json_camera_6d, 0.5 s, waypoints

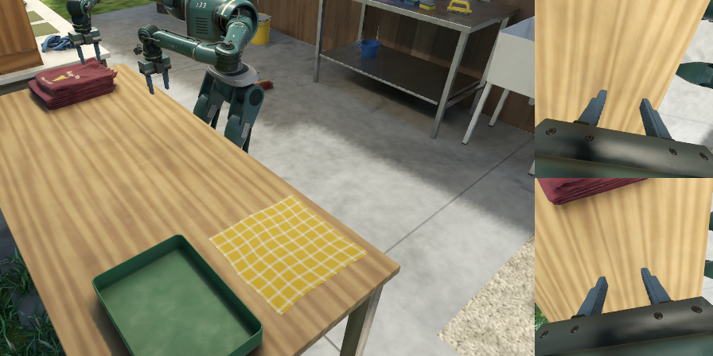R -737 -495 1683, -2 78 62, 76 -39 52, 55. L -421 -350 1570, 0 78 62, 76 -41 51, 55. Base. Camera 926, 0 -78 -62
{"right": {"position": [-0.737, -0.495, 1.683], "rotation": [-0.645, -0.485, 0.591, 0.764, -0.387, 0.516], "gripper": 0.055}, "left": {"position": [-0.421, -0.350, 1.570], "rotation": [-0.655, -0.467, 0.594, 0.756, -0.410, 0.511], "gripper": 0.055}, "base": [0.000, 0.000, 0.000]}

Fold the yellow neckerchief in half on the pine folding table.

{"right": {"position": [-0.737, -0.494, 1.682], "rotation": [-0.645, -0.485, 0.591, 0.764, -0.387, 0.516], "gripper": 0.055}, "left": {"position": [-0.421, -0.350, 1.570], "rotation": [-0.655, -0.467, 0.594, 0.756, -0.409, 0.511], "gripper": 0.055}, "base": [0.000, 0.086, -0.001]}
